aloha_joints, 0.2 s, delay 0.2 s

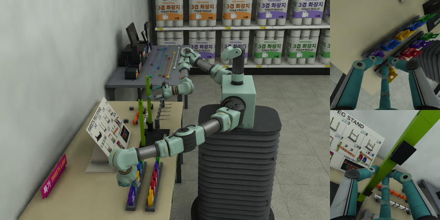R joints 113 36 -125 142 43 -110 -117, 548 -139 258, 98 10 -19, 10 -99 2, 10, tips 0 -24 146, 3 6 145, -7 6 144. L joints 97 59 -106 31 -96 124 -156, 496 558 132, 3 -49 -87, 5 -87 49, 15, tips 0 16 146, 13 -7 146, -13 -8 146. Torso joints 263. Base. Camera 128 1670 1052, 16 -89 -44, -99 -16 -3
[1.691, 1.026, -1.842, 0.547, -1.682, 2.164, -2.724, 0.10, 0.000, 0.016, 0.146, 0.013, -0.007, 0.146, -0.013, -0.008, 0.146, 1.977, 0.623, -2.189, 2.476, 0.745, -1.916, -2.050, 0.07, 0.000, -0.024, 0.146, 0.003, 0.006, 0.145, -0.007, 0.006, 0.144, 0.263, 0.000, 0.000, 0.000]

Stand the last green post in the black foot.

[1.689, 1.027, -1.841, 0.547, -1.682, 2.164, -2.724, 0.11, 0.000, 0.016, 0.147, 0.014, -0.008, 0.147, -0.014, -0.008, 0.147, 1.837, 0.631, -2.168, 2.457, 0.664, -1.972, -2.055, 0.18, 0.000, 0.006, 0.129, -0.025, -0.015, 0.116, 0.022, -0.013, 0.118, 0.264, 0.000, 0.000, 0.000]
